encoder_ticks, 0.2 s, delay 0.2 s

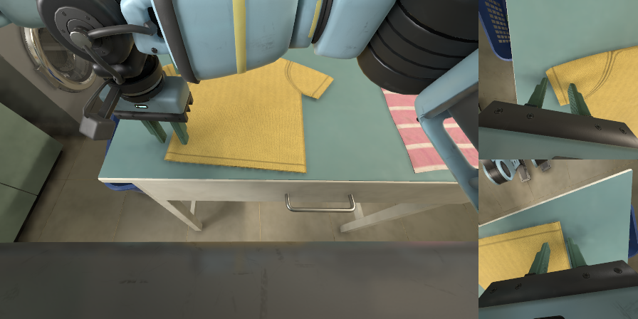R joints 136 -9 -93 82 -80 90 -84, 440 127 824, 0 -4 -100, 10 99 -4, 34. L joints 132 26 -93 69 97 -90 37, 646 173 821, 0 -4 -100, -11 -99 4, 40. Torso joints 251. Base. Head 0 62. Camera 225 0 1131, 47 0 -88, 0 -100 0
3598,1948,993,2976,1141,3068,1090,34,3554,2340,991,2833,3149,1023,2468,40,251,0,0,2048,2047,2752

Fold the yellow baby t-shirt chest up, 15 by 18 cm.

3595,1941,986,2969,1140,3074,1089,34,3545,2349,996,2838,3151,1034,2465,40,251,0,0,2048,2046,2751
